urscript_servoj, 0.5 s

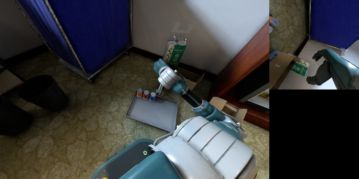R joints -19 49 22 134 2 -73 -19, 429 -468 422, 21 -87 -44, 97 24 -2, 64, tips 14 7 124, 24 86 126, 6 87 126, -10 40 66, -21 39 60. Torso joints 114. Base. Head -32 52. Camera 114 -43 829, 52 -32 -79, -53 -85 0
servoj([-0.3252, 0.8595, 0.3756, 2.3413, 0.0394, -1.2761, -0.3386])
rq_move(84)
set_thumb([0.014, 0.007, 0.124])
set_index([0.024, 0.086, 0.126])
set_middle([0.006, 0.087, 0.126])
set_ring([-0.010, 0.040, 0.066])
set_little([-0.021, 0.039, 0.060])
set_torso([0.114])
set_base([0.000, 0.000, 0.0000])
set_head([-0.5584, 0.9066])

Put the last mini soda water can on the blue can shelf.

servoj([-0.0027, 0.6166, -0.0230, 2.0461, -0.4631, -1.5347, -0.0799])
rq_move(80)
set_thumb([0.015, 0.006, 0.124])
set_index([0.024, 0.087, 0.126])
set_middle([0.006, 0.088, 0.126])
set_little([-0.022, 0.039, 0.059])
set_head([-0.5562, 0.9065])
